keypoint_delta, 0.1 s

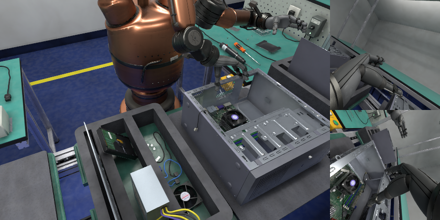R 218 476 609, 32 91 -25, 90 -22 38, 81, tips 12 -9 104, 18 87 105, 3 88 106, -11 88 102. L 447 378 793, -5 1 -100, -95 31 5, 81, tips 13 10 103, 18 -89 104, 3 -89 105, -11 -90 102. Camera 734, 0 71 71, 100 -1 0

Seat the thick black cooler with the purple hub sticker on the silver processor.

R496494501502499496502498495t500499500i500500500m500501500r500500500 L500500500
